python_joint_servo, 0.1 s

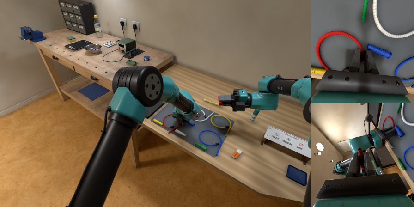R joints 9 49 69 60 80 -29, 712 -192 199, 6 98 -18, 0 -18 -98, 14. L joints -22 60 90 -38 32 34, 712 -20 16, 19 -6 -98, -32 -95 0, 14. Camera 53 15 708, 74 14 -65, 18 -98 0
right.servo_j([0.162, 0.855, 1.210, 1.053, 1.400, -0.504])
right.gripper.move(0.014)
left.servo_j([-0.380, 1.051, 1.565, -0.667, 0.553, 0.596])
left.gripper.move(0.014)

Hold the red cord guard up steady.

right.gripper.move(0.012)
left.servo_j([-0.379, 1.050, 1.567, -0.669, 0.550, 0.598])
left.gripper.move(0.002)
